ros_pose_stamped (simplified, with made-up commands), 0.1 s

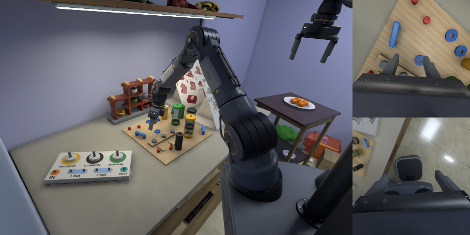R 441 -64 486, 0 0 -100, 0 -100 0, 110. L 428 562 70, 2 18 -98, 100 -10 0, 56. Base. Camera -374 374 603, 86 7 -50, 13 -99 8
right_pose: {position: {x: 0.4408, y: -0.0639, z: 0.4856}, orientation: {x: 1.000, y: 0.000, z: -0.001, w: 0.001}}
right_gripper: {position: 0.1100}
left_pose: {position: {x: 0.4284, y: 0.5622, z: 0.0702}, orientation: {x: -0.738, y: -0.668, z: -0.068, w: 0.061}}
left_gripper: {position: 0.0561}
base: {forward: 0.0000, left: 0.0000, turn_left: 0.000}

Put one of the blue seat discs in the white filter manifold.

right_pose: {position: {x: 0.4407, y: -0.0640, z: 0.4856}, orientation: {x: 1.000, y: 0.000, z: -0.001, w: 0.000}}
left_pose: {position: {x: 0.4521, y: 0.5442, z: 0.0550}, orientation: {x: -0.751, y: -0.657, z: -0.055, w: 0.045}}
